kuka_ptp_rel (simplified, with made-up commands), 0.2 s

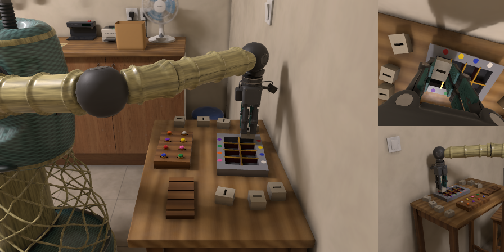R joints 101 10 84 71 102 90 -135, 844 129 78, 0 0 -100, 28 -96 0, 34. Torso joints 504. Camera 1008 -863 571, -31 84 -45, 94 35 0

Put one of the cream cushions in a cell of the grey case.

PTP_REL {A1 -0.46, A2 0.19, A3 -0.25, A4 0.41, A5 -0.32, A6 -0.51, A7 -0.08}
GRIP(30.0)
